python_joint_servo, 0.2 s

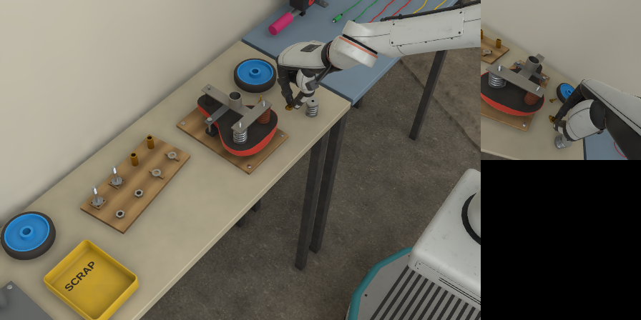R joints -8 -2 125 -38 27 37, 592 50 60, 3 -1 -100, 98 -19 3, 0, tips 21 57 176, 24 76 178, 9 64 89, -14 61 80, -31 59 72. Torso joints 399. Base. Camera 54 965 1146, 38 -50 -78, -79 -61 0
arm.servo_j([-0.141, -0.038, 2.174, -0.658, 0.474, 0.645])
arm.gripper.move(0.000)
arm.move_thumb(0.021, 0.057, 0.176)
arm.move_index(0.024, 0.076, 0.178)
arm.move_middle(0.009, 0.064, 0.089)
arm.move_ring(-0.014, 0.061, 0.080)
arm.move_little(-0.031, 0.059, 0.072)
torso.move(0.399)
base.move(0.000, 0.000, 0.000)

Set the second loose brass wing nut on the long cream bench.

arm.servo_j([-0.135, 0.000, 2.215, -0.716, 0.376, 0.748])
arm.move_thumb(0.023, 0.071, 0.171)
arm.move_index(0.026, 0.064, 0.173)
arm.move_ring(-0.015, 0.061, 0.079)
arm.move_little(-0.030, 0.058, 0.073)
